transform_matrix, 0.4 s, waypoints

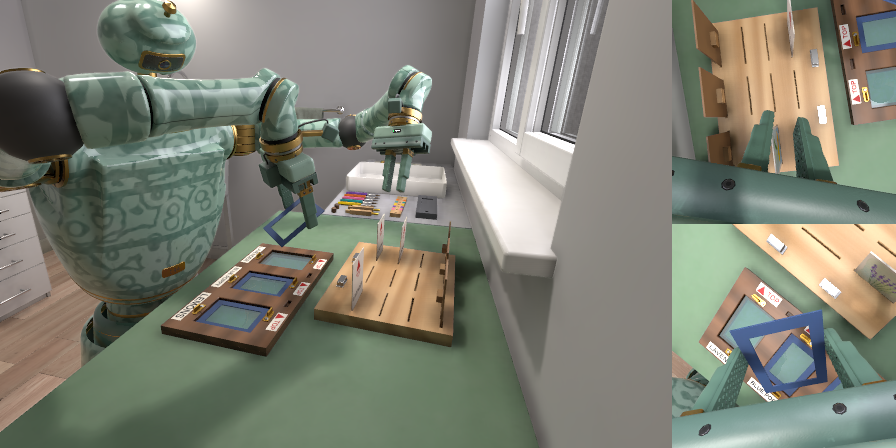R 495 66 162, -3 34 -94, 93 -34 -15, 75. L 601 238 195, 12 -44 -89, -99 3 -15, 21. Base. Camera 926 -443 377, -53 78 -34, 82 57 2
right matrix: 0.370 0.929 -0.031 0.495 0.878 -0.338 0.339 0.066 0.304 -0.152 -0.940 0.162; gripper: 0.075
left matrix: -0.087 -0.989 0.119 0.601 -0.898 0.025 -0.440 0.238 0.432 -0.145 -0.890 0.195; gripper: 0.021
base: 0.000 0.000 0.000

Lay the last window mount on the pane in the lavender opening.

right matrix: 0.715 0.699 -0.021 0.444 0.694 -0.705 0.149 0.092 0.089 -0.121 -0.989 0.119; gripper: 0.072
left matrix: 0.272 -0.955 0.115 0.606 -0.894 -0.295 -0.337 0.286 0.356 -0.011 -0.934 0.153
